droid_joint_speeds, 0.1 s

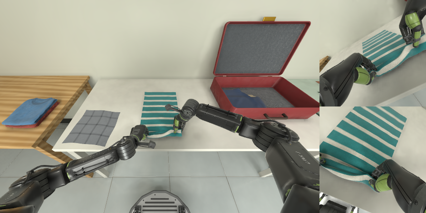R joints 62 33 -80 90 62 -70 64, 474 -91 29, -44 20 -88, 89 -1 -45, 2, tips 14 41 123, 17 59 125, 3 57 125, -13 52 121, -28 54 109. L joints 27 38 -66 117 -7 -64 80, 445 81 26, 25 -20 -95, -97 0 -26, 0, tips 15 -45 121, 22 -58 126, 4 -57 125, -13 -52 122, -28 -53 109. Torso joints 415. Base. Head 0 46. Camera 103 0 626, 69 0 -72, 0 -100 0

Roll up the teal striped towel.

[0.04, 0.02, 0.03, 0.02, 0.09, -0.07, -0.07, 1.00, 0.000, 0.000, 0.000, 0.000, 0.000, 0.000, 0.000, 0.000, 0.000, 0.000, 0.000, 0.000, 0.000, 0.000, 0.000, 0.29, -0.01, 0.10, -0.01, 0.82, -0.23, -0.29, 1.00, 0.000, 0.000, 0.000, 0.000, 0.000, 0.000, 0.000, 0.000, 0.000, 0.000, 0.000, 0.000, 0.000, 0.000, 0.000, 0.000, 0.000, 0.000, 0.00, 0.00, 0.00]
